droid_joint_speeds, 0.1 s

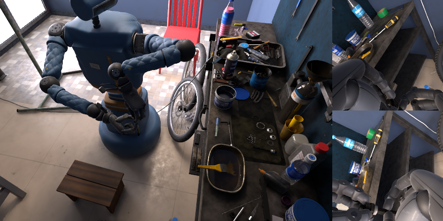R joints 82 -6 -89 71 -86 11 -93, 506 312 88, -42 91 3, 81 39 -44, 0, tips 17 36 107, 24 52 109, 6 45 63, -14 43 56. L joints 137 51 -116 124 78 -101 124, 509 307 137, 0 0 -100, -53 -85 0, 10, tips 17 -33 124, 25 -61 124, 6 -59 124, -13 -41 60. Torso joints 216. Camera 1057 563 876, -63 -13 -76, -20 98 0

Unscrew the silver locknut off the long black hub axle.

[0.05, 0.00, -0.03, 0.02, -0.04, -0.02, 0.09, 1.00, 0.000, 0.000, 0.000, 0.000, 0.000, 0.000, 0.000, 0.000, 0.000, 0.000, 0.000, 0.000, 0.13, -0.67, -0.43, -0.86, 1.12, -0.28, 1.60, 1.00, -0.001, -0.015, -0.006, 0.000, 0.000, 0.000, 0.000, 0.000, 0.000, 0.001, -0.006, -0.018, -0.009]
